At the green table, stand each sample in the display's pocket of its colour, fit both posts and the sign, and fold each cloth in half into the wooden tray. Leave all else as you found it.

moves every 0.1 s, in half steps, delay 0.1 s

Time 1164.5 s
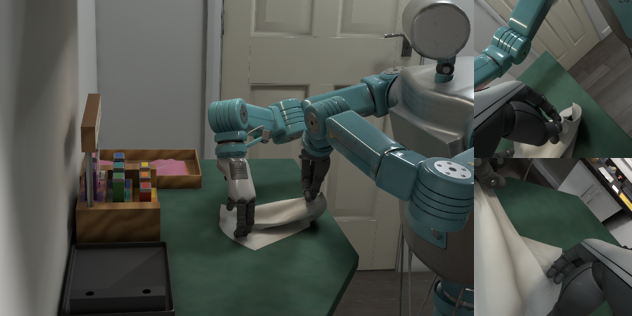C518 R508645584495598520524520405074t510485621i521574625m504574625e534610657 L545629588500600500518500402000t517447621i522435624m505458623e585594505

hold
hold
L499500502
L498500506
L498500510
L499500513e493492506
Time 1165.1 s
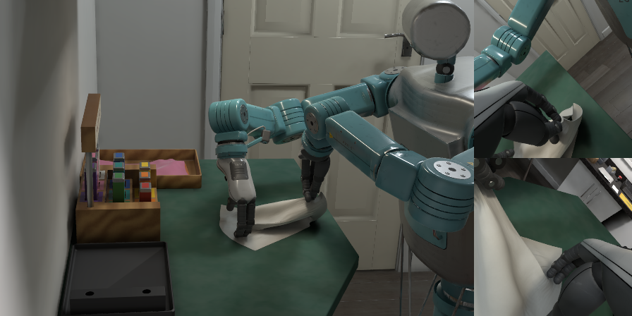C518 R508645584495598520524520405074t510485621i521574625m504574625e535610657 L545629588500600500518500402000t517447621i522435624m505458623e585594505

L498500514
L497498518
L496498520
L496498520
L496498520
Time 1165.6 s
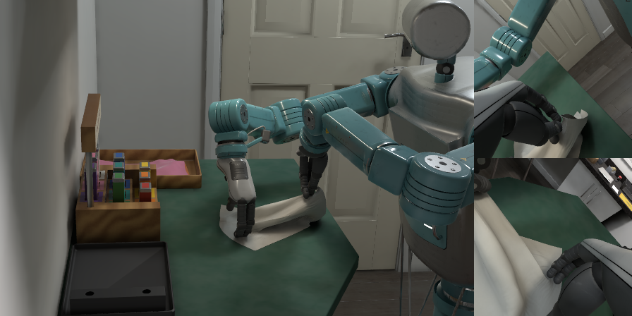C518 R508645584495598519524520405074t510485621i521574625m504574625e535610657 L544629593500600500518500402000t517447621i522435624m505458623e582593508

L497498518
L497500516
L498500514
L498500510
L498500506
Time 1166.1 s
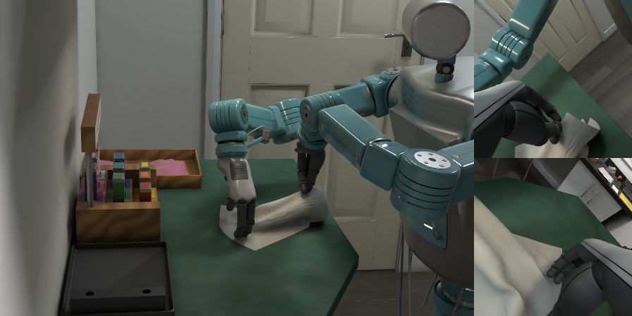C518 R508645584495598519524520405074t510485621i521574625m504574625e535610657 L543629597500600500518500402000t517447621i522435624m505458623e579593511

L499500502
Lt500492496
hold
L500500500
hold
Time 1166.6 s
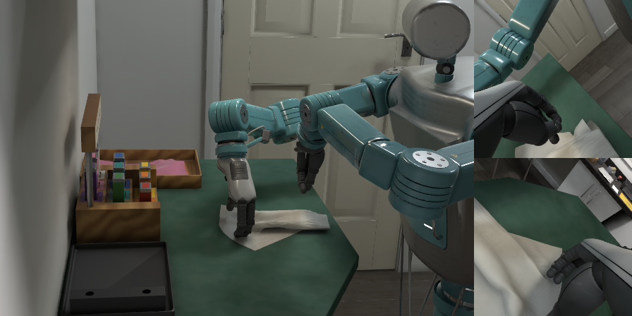C518 R508645584495598519524520405074t510485621i521574625m504574625e535610657 L543629598500600500518500402000t517446620i521436624m505458623e578593512

Lm499498499
hold
R500500500
Li499505499m500499500
hold
Lt500495497i499505499
Li500505499
Rt505517503i500518500m500518500 Lt500497498i500504499m500499501
R501496498t505518503i500521500m500521500 L500500496t499513503i500494501m499486504
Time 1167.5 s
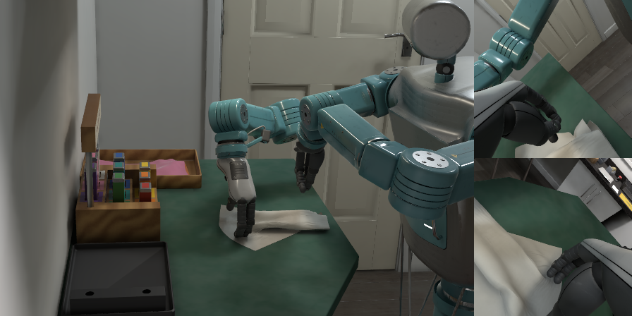C518 R508645584495598520524520405075t510485621i521575625m504575625e535610657 L543629598500600500518500402000t517445619i521436624m504456622e578593512

R501490498i500522499m499521499 L499500491t499533506i500481502m498468505
R501484498500500500500t502506500i500514498m499514498 L502500486t498547505i500474501m499457503
R500478500499502502500i500505499m500504499 L503500482499500502500t499541502m501469500
R500472504i500495501m500495501 L505500478t499525499m501482498
R497472512497502501500i500492501m500492501 L504500476497500501500
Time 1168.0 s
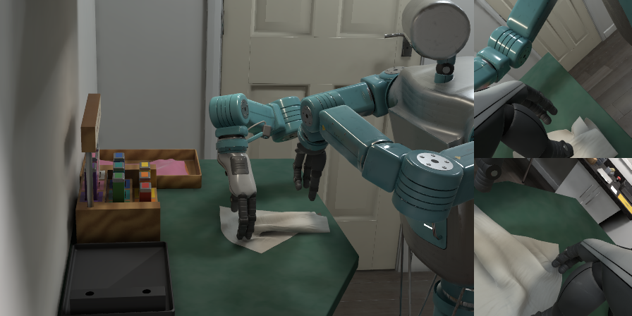C518 R508641584494598519523520405081t515503624i521599624m504599624e534608657 L544629595500600500518500402057t515486625i521412626m503416626e580593510

R495474522497502501500i500493501m500494501 L505502474497500501500
R495478531497502503500 L505502474497500503500t500501500
R494482539498502504500 L507502473497500503500
R495486546499502502500 L506504472497500503500
R496488550497502501500 L503506473497500503500
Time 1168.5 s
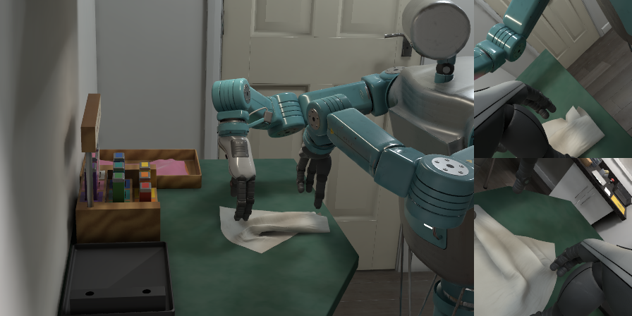C518 R507635590492598517521518404072t515503624i521591625m504591625e532608664 L545629588497600497518498402073t515497624i521409625m504409625e585593506

R497492553497504503500 L499506471497500503500
R501494553 L496506470497500503500
R506496553499504502500 L492508468497500503500
R509500550497504503500 L486510466497498503500
R513502545497502503500 L483510469497500503500
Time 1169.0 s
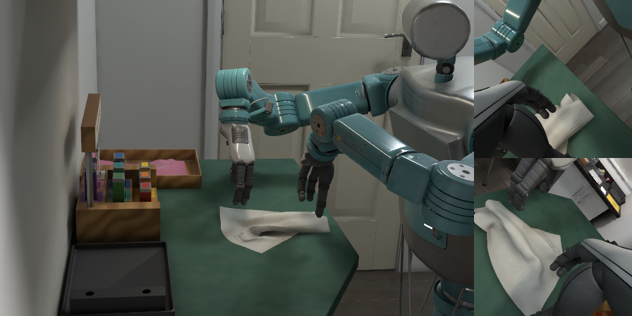C518 R507633604490598515518517403072t515503624i521591625m504591625e531611677 L544631580494600495518496402073t515497624i521409625m504409625e590594502

R516502539497502503500 L480510470497500503500
R520504535 L477510473497500503500e506498496
R524506530497504501500 L475510476497500503500e503496497
R527506523497504503500 L475510483497500503500
R528508516498504504500 L476510490496500505500
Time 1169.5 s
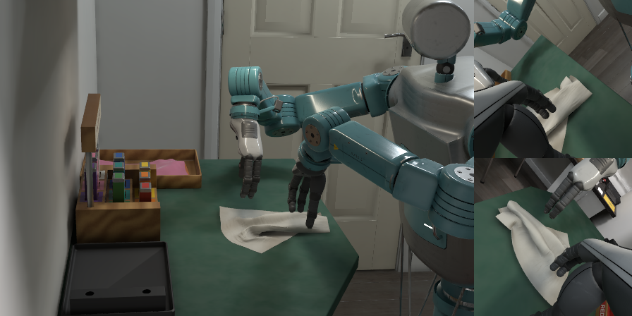C518 R511633614488599512515514402072t515503624i521591625m504591625e533616689 L539633572492599492518493402073t515497624i521409625m504409625e592595500

R528508510499502502500 L478510495
R530510506497502501500 L481510498498498504500
R527512503497502503500e507508520 L482512501497498503500
R522516501497502503500 L486514503497500503500
R518518499497502501500 L490516502
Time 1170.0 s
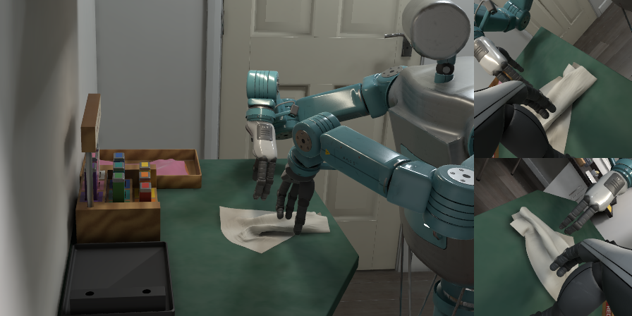C518 R519636617485598510512512401072t515503624i521591625m504591625e535619696 L533636571489599489519491402073t515497624i521409625m504409625e590596502

R513520499 L493518501498500504500
R508520501499502502500 L496520500
R504520502 L497520501
R500518500 L500518500497500501500
R498514499 L500514500
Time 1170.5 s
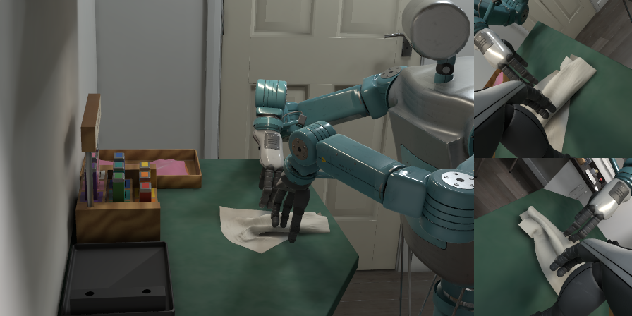C518 R522641617484598509510511401072t515503624i521591625m504591625e537623698 L531641571487598488519490402073t515497624i521409625m504409625e589598502

R499508502500502500500 L501508498
R499504502 L501504498
hold
hold
hold
hold
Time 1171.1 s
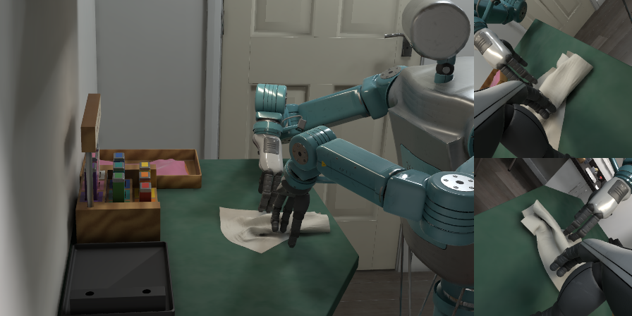C518 R522643617484598509509511401072t515503624i521591625m504591625e538624699 L531643571487598487519489402073t515497624i521409625m504409625e589599502

L500502500
R501504498 L500504500m501500501
L500504500
R500506500 L500504500
L500504500
R500504500 L500506500m499500499
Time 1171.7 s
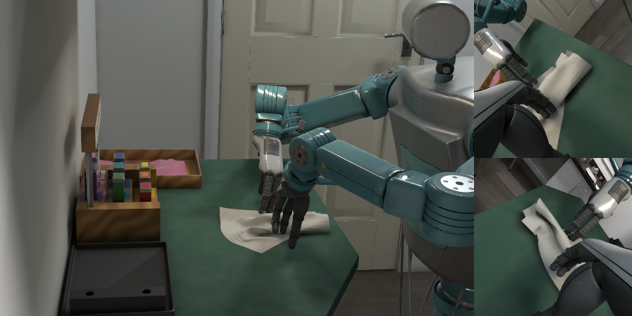C518 R522644617484598509509511401072t515503624i521591625m504591625e538624699 L531644571487598487519489402072t515497624i521409625m505409626e589599502

R500504500 Li500501500
R500504500 L500504500
L500504500
R500502500 L500504500
R500504500
hold
R500504500500500500500
hold
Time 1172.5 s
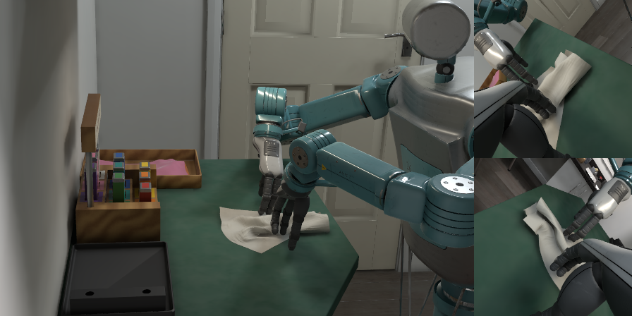C518 R522645617484598508509510401072t515503624i521590625m504591625e539625699 L531645571486598487519490402072t515497624i521410625m504410625e589599502

Ri501500500
Li501499500
hold
R499504502
L501504498
R498504504 L500504496
R500504504 L501504494
R499504506 L499504491
R499504506 L500504489
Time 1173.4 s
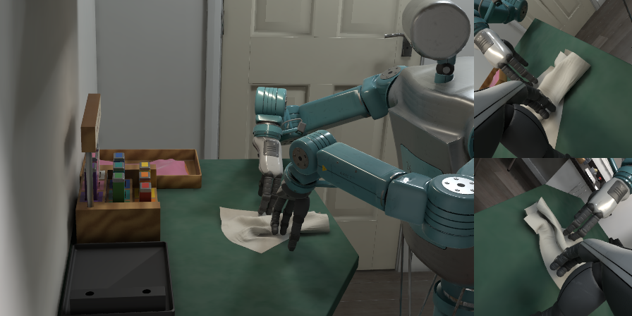C518 R522645617484598508509510401073t515503624i521592625m504591625e539625700 L531645570486598487519490402073t515497624i521408625m504410625e590600502

R499504508 L499504487i500503501
R500504511i500497501 L497504486
R500504511i500496501 L496506483i500505501
R498504510i500495501 L496506483i499506500
R497506512i500493501 L495506481
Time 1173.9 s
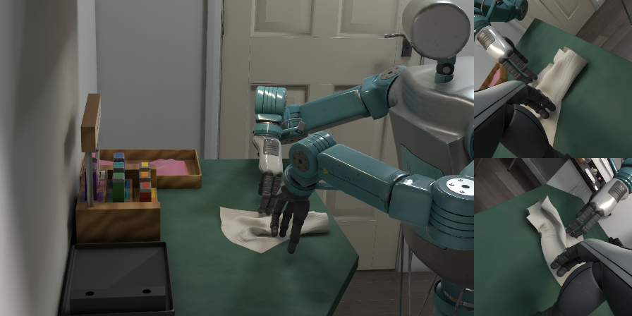C518 R522645619484598508509509401074t515503624i521594625m504591625e539625702 L531645567486598488519491402074t515497624i522406625m504410625e591600501

R498506514i500493501 L495504481i500506500
R498504514i500492500 L493504480i500505501
R498504514i501491500 L493504480i500505501
R498506514 L492504479
R499506513 L492506479
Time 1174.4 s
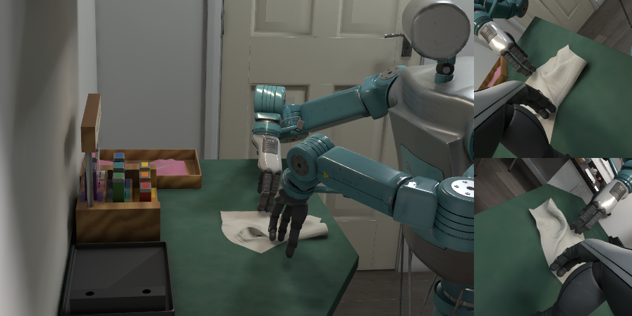C518 R521645622484598508509509401072t515503624i521590625m504591625e540625704 L530645563486598488519490402072t515497624i521410626m504410625e593600500

R499506513 L492504479i500503500
R498506514 L492504479
R498506514 L492506479
R499506513i500495501 L491504481
R499506513 L491504481
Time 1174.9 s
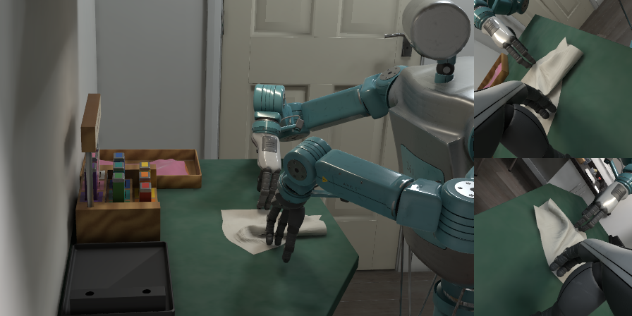C518 R521645625484598507509509401072t515503624i521590625m504591625e541625707 L528645558486598488519490402073t515497624i521409625m504410625e594600499

R497506512i500495501 L490504483
R497506512 L490504483
R498506510 L491506485
R498506510i500493500 L492504488
R499506508i500492500 L494504489i499505500
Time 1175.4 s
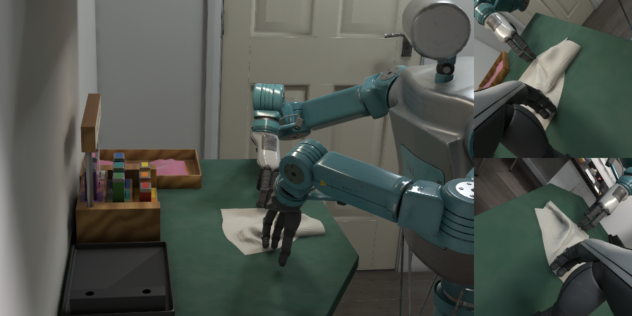C518 R521645627484598507509509401073t515503624i521592626m504591625e542624709 L526645554486598488519491402073t515497624i522409625m504410625e594600499

L495504491
R500504504 L495504491
hold
R498504504i500496501 Li499504501
hold
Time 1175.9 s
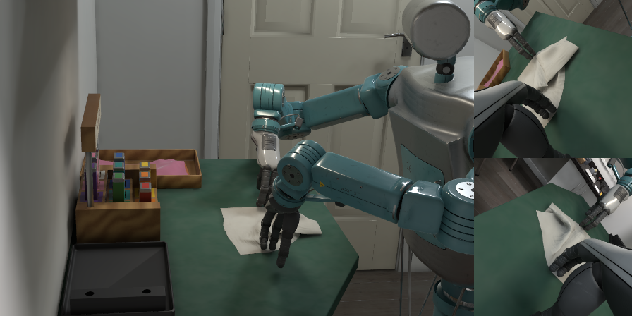C518 R521645628484598508509509401071t515503624i521588625m504591625e542624710 L525645553487598488519490402072t515497624i521410625m504410625e594600499

hold
R499502502i500497500 L498502499
R497498501i500498500 L498498499
R496494500 L496494498i500503500
R495492496501500498500i500501500 L497492501499500497500i500501500
R492488494502500494500i500503500 L497488503500500496500i501497499
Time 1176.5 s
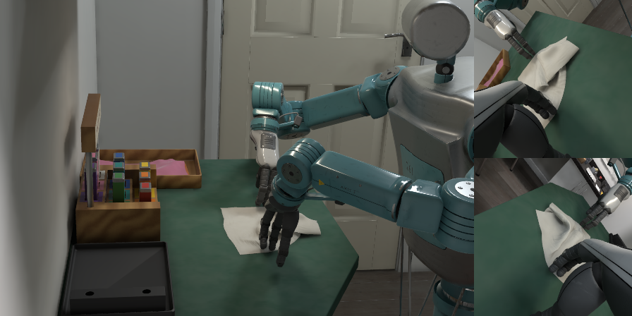C518 R520644628484598509509510401070t515503624i521587626m504591625e542624710 L525644553487598487519490402070t515497624i520414626m504410625e594600499

R486486492501500492500 L496486505501500494500
R482488490501500492500i500503499 L495488507501500492500
R481492489501500492500 L494492508502500490500i500498500
R481498489502500490500 L492496508502500490500
R481502489502500490500 L495502507502500490500
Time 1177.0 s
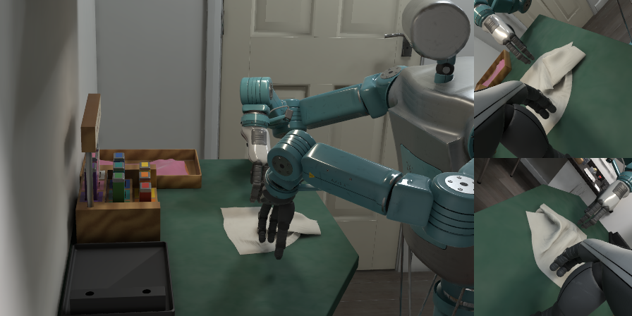C518 R516641626491599510510511401072t515503624i521590625m504591625e539622705 L524641554494599488518489402072t515497624i521410625m504410625e590599502

R482506490501500492500 L495508507499500491500
R486510492501500492500 L496512505499500491500
R489512495 L496512505501500494500
R491512496501500498500 L497512501502498496500
L499508502
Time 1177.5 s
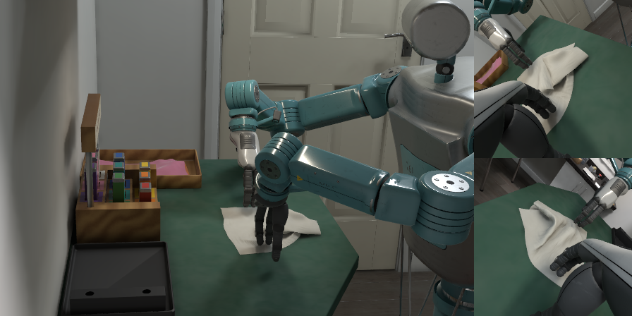C518 R513643624498599511511511401072t515503624i521591625m504591625e537621700 L523643556501599489518489402072t515497624i521409625m504410625e586599505

R498504499 L500504500500500500500
hold
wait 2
L500502500
R500504500 L500504500
L500504500
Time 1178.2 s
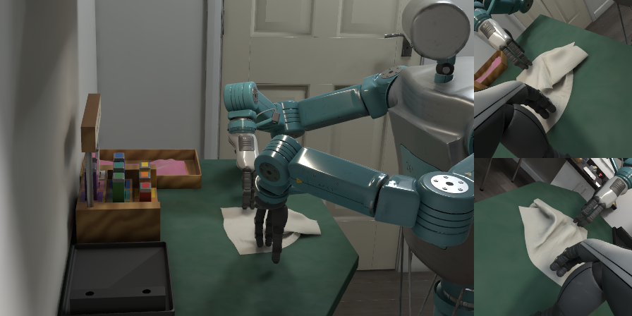C518 R512644624498599511511511401072t515503624i521591625m504591625e537622700 L523644556502599489518489402072t515497624i521409625m504410625e586600505

R500506500 L500504500
L500504500
R500506500501500498500 L500506500
hold
Lm501500501
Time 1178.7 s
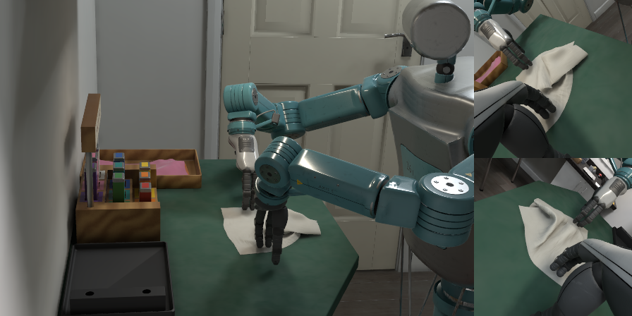C518 R512645624499599511511511401072t515503624i521591625m504590625e538622700 L523645556501599489518489402072t515497624i521409625m504410625e586600505

hold
hold
Lm500499501
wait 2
R502506501
L503504499
R506506502m501501501 L504504500m500498500
R508506501 L508504501
R512506503 L513504501
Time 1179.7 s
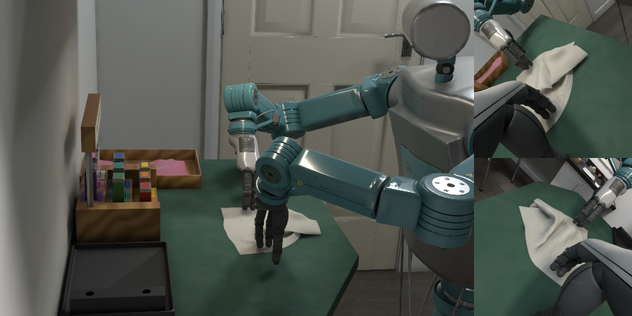C518 R513645624498599511510511401072t515503624i521591625m503590625e538622700 L523645556501599490518490402072t515497624i521409625m503410625e586600505

R516506503 L514504502
R518506503 L516504503
R520506504m502501501 L521506502m502499500
R523506503 L523506503
R524506504 L525504502m502500501
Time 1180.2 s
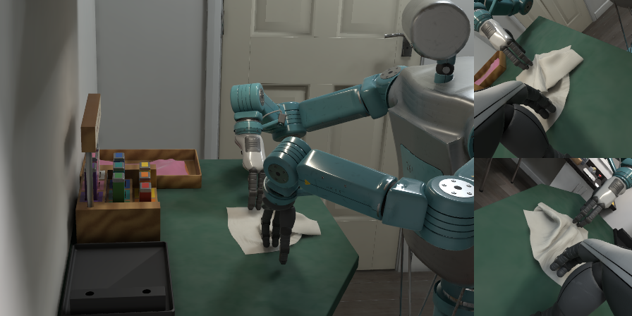C518 R516645624498599510510511401072t515503624i521591625m503591625e539623702 L527645557501599490518490402073t515497624i521409625m504409625e589601503

R526506505 L525506502
R528506506m503500501 L525506502i501501500
R529506504 L527506503i500501500
R529506504 L529506504
R528506506 L529506504
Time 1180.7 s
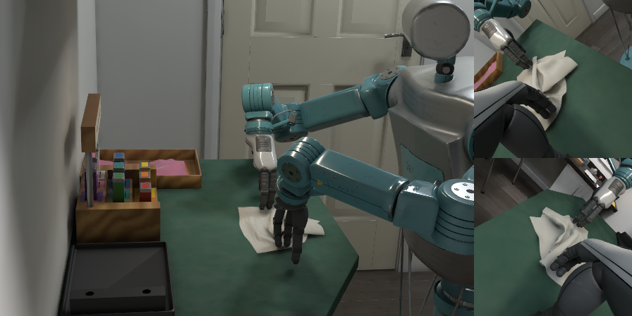C518 R523645625498599510510510401072t515503624i521591625m505590626e540624704 L533645558501599490519490402072t515497624i521410625m504410625e593601500

R528506506 L529506504
R526506505m501501500 L529506504
R527506503 L527506503
R529506504 L527506503
R526504505m501502500 L527506503
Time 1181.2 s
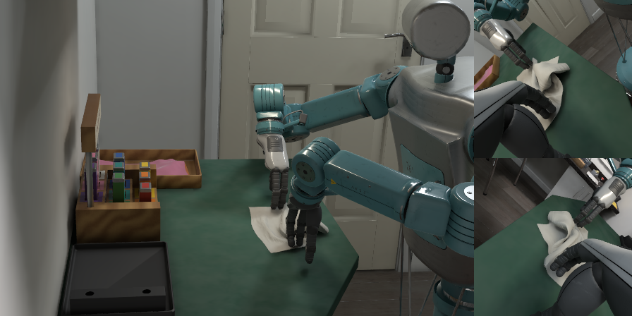C518 R529645626498599510510511401072t515503624i521591625m505590625e541625706 L539645559501599490519490402072t515497624i521410625m504410625e597601498

R524504504i500499501 L525506502
R523506503 L525504502
R520506504m500501500 L523504501
R520506504i501499500 L519506502m501499500
R518506503 L516506503
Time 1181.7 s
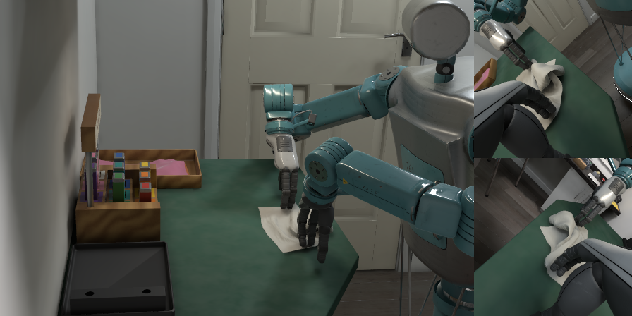C518 R534645627498599510510511401073t515503624i520591626m505591625e542626708 L545645559501599490519490402072t515497624i521410625m504409626e600601496

R516506503i502499500m500500501 L514504502
R512504503 L513504501
R508504501i502500500 L509504499
R506506501
L504506500
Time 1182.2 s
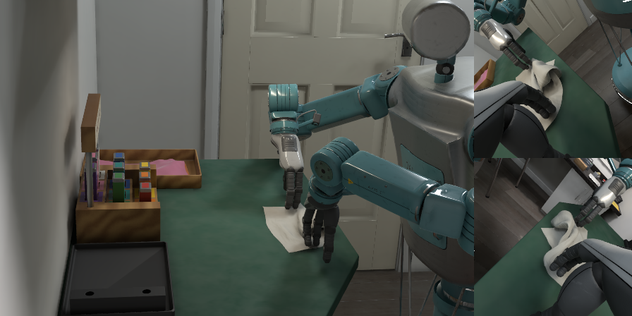C518 R537645627498599510510511401072t515503624i521590626m504591625e543626708 L547645560501599490519490402072t515497624i521410625m504409625e602601495

hold
R504506502
hold
Rm502500500 Li501500501
R506504502 L506504501
R510504502 L511506500m501500501
R512504503i500501500 L513506501
R514506504 L514506502
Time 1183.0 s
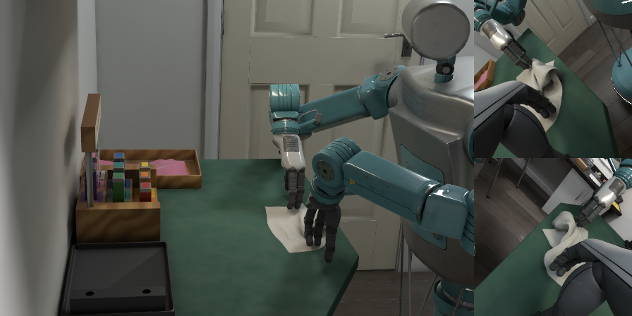C518 R538645627499599511510511401072t515503624i522590625m505590625e543626709 L548645560501599490519490402072t515497624i521410626m505409625e603601495

R516506503 L519506502i501500499
R521504502 L521506502
R523504503 L523506503
R524506504 L525506502m501500500
R524506504m500500501 L527506503
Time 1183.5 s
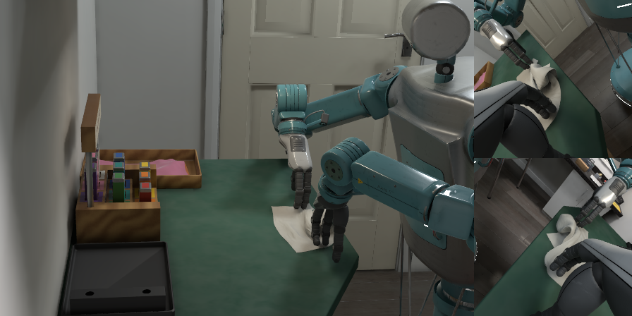C518 R542645628498599511510511401072t515503624i521591625m505590625e543627709 L552645560501599490519490402072t515497624i522410625m504410626e605601494

R526506505 L527506503i499500500
R526506505i500499500 L525504502
R526506505m501501500 L525504502
R526506505 L525504502
R524504504 L523504503
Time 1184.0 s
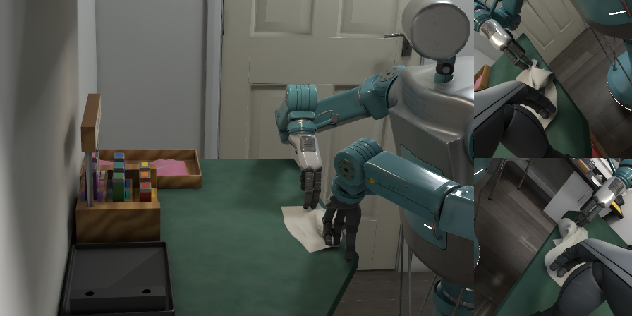C518 R548645629498599510510510401072t515503624i521591625m504590625e544627710 L558645561501599490519490402072t515497624i521410625m504410625e609601492

R522504505 L521506502
R518506503 L519504502
R516504503 L519504502
R514504504i501499500 L514504502
R510506502 L510506502
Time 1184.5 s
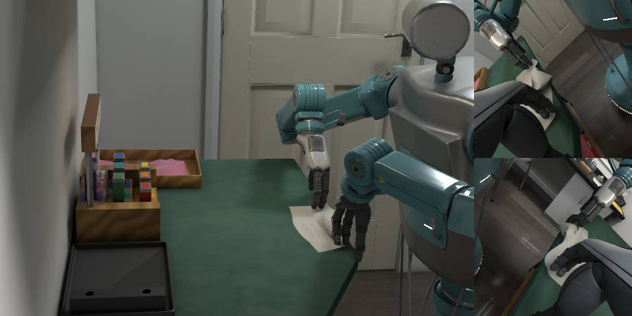C518 R552645629498599511510511401072t515503624i521590625m504590625e545628711 L562645562501599490519490402072t515497624i521410625m504410625e612601491

R507506503m501501501 L506506501
Ri501500500 Lm502499501
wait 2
R504506502
hold
R502504501m502500500 L503504499
R497504501 L498504499
R494506499 L494504498
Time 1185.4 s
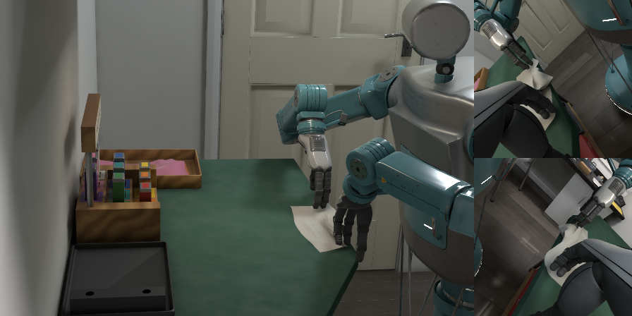C518 R553645629498599510510510401072t515503624i521590625m504591625e545628711 L563645562501599490519490402072t515497624i521410625m504410625e612601491

R489506500m501500501 L490506498
R485504500 L486506498
R478504499 L480504496
R473506497 L475504493m498498500
R471506496i499500500m498501501 L472504494m497498500
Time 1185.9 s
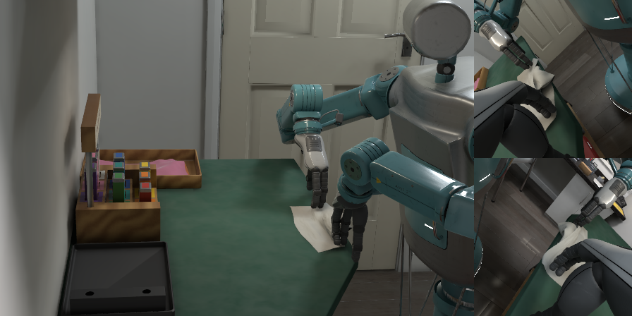C518 R550645629499599511511511401072t515503624i522590625m507590625e545627711 L560645562501599490518490402072t515497624i521410625m507410625e610601492

R469504495m497501501 L470504494
R467504497m496502501 L467504495m497499500
R465504496 L466504494
R465506496m497502500 L466504494
R463506495 L464504493m498499501
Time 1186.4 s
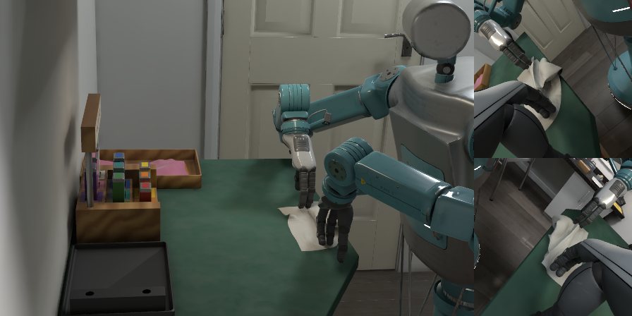C518 R543645628499599511511511401072t515503624i521590625m505590626e544627709 L553645560502599490517490402072t515497624i521410625m505409625e605602494

R460504496 L463504495
R460504496 L461504494
R460504496 L460504492m498499501
R459504495 L460504492
R459506495 L459506493
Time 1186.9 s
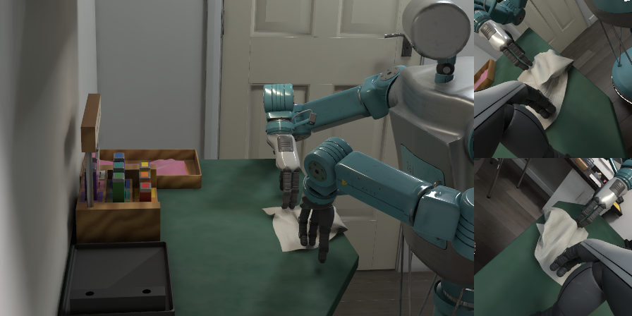C518 R534645627499599511511511401072t515503624i521590625m504591625e542626707 L544645559502599490517490402072t515497624i521410625m504409625e599603496

R459506493 L459506493m498500500
R459506495 L458504491
R459506495 L458504491
R460506496 L461504494
R460506496 L461504494
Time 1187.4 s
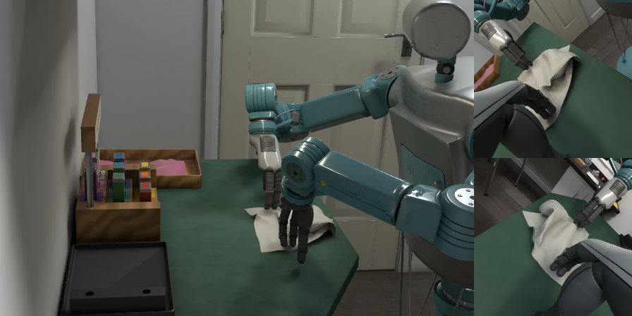C518 R524645625499599511511511401072t515503624i521590625m504591625e540624704 L534645558502599490517490402072t515497624i521410625m503409625e593603500

R462506497 L462504492m500499500
R463506495 L464504493
R465506496 L466504494m500500501
R467506497m499501501 L467504495
R468506497 L470504494
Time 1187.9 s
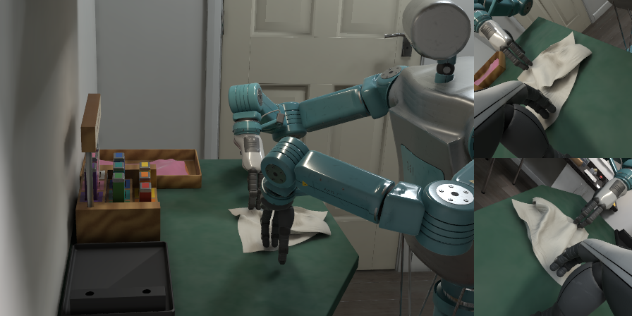C518 R515645624499599511512511401072t515503624i521590625m504591625e538623700 L525645556502599490517490402072t515497624i521410625m504409625e587603505

R471506496 L472506494
R473506497 L474506495
R475506498 L476506496m499499500
R478506499 L480506496
R483506499 L482504497
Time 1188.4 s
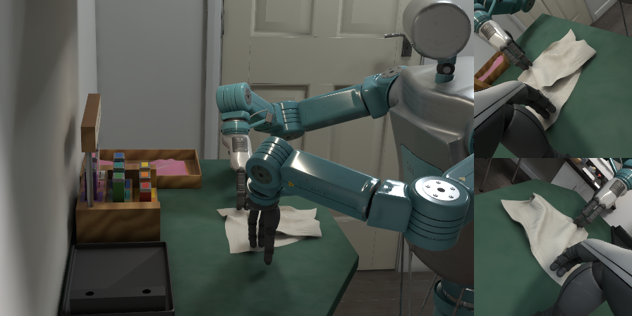C518 R509645623499599511511511401072t515503624i521590625m504590625e537621697 L519645556502599490517490402072t515497624i521410625m504410625e583603508

R486506498 L486504496
R489506500 L490504498
R493506501 L493504497m499498500
hold
hold
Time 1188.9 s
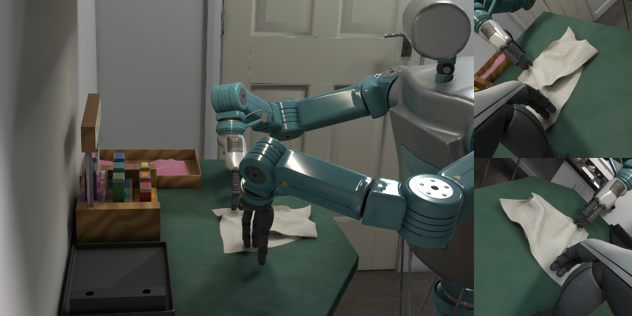C518 R506645623499599511511511401072t515503624i521590625m504590626e536621696 L516645555502599490517490402072t515497624i521410625m504410625e581603510

Li501500501m499499501
Rm499502500
L498502499
R496502500 L498498499
R497498501 L499490497m499499500
R499494502 L501478498496500498500
R500490500 L508470501i499500499m500501499
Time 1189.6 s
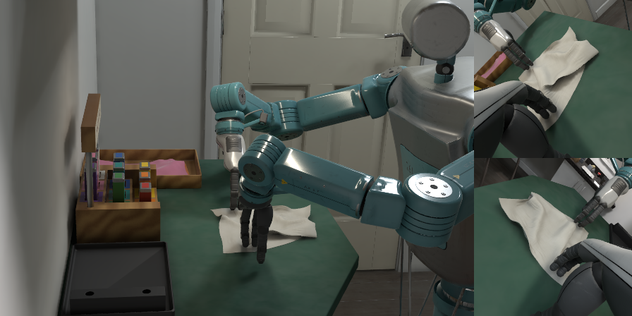C518 R506645623499599511511511401073t515503624i521590625m503592625e536621696 L516643555502599489518489402073t515497624i522410626m503408626e581603510

R498486499m500499500 L515466506496500498500
R496488498m501499500 L522468509496500500500m501501500
R494490498 L532470516496500500500
R494492498m501499500 L541472522496500498500
R493492497 L546476529496500498500
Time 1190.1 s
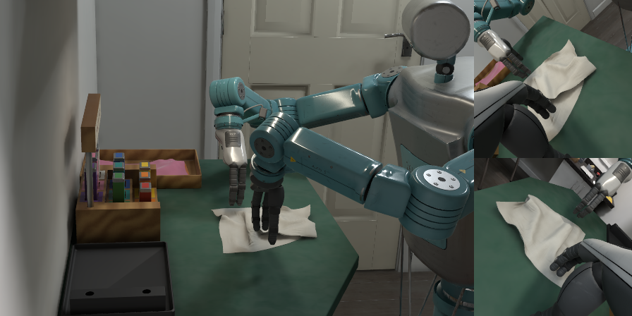C518 R505642623499599511511511401072t515503624i521590625m504591626e535619695 L522635557502599485518485403072t515497624i521410625m504410625e582599508

R491492496 L549482538494500498500e508484492
R490492493 L548486549494500498500
R490494493 L549490558494500498500
R490498493 L546496565496500498500
R488498493 L540498569496500498500
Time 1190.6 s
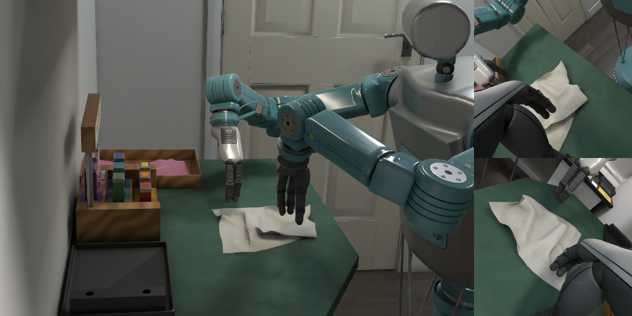C518 R503640621499599512511512401072t515503624i521590625m504591626e534617693 L535631569503598480518479404072t515497624i521410625m504410625e584596507

R489498491 L535500571494500498500
R490498493 L528504571494500498500
R492502494 L524506567494500498500e467488536
R493504495 L516508559496500498500
R495506496 L510510552496500500500
